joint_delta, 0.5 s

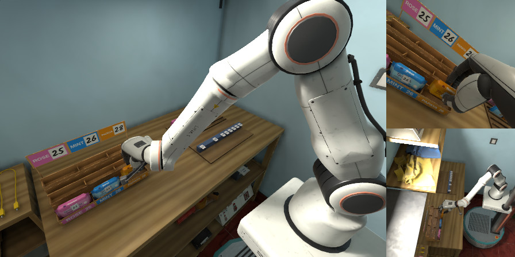R joints -42 29 119 70 -38 -25, 605 353 925, 31 3 -95, 94 12 31, 18, tips 21 46 176, 33 86 178, 9 86 178, -14 60 80, -31 59 72. Torso joints 578. Base. Camera 56 459 1493, 65 -48 -59, -57 -82 4

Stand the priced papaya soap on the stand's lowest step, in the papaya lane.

R500500499495503505485t501512497i499495499m500496499r500500500l501500500 B500500500
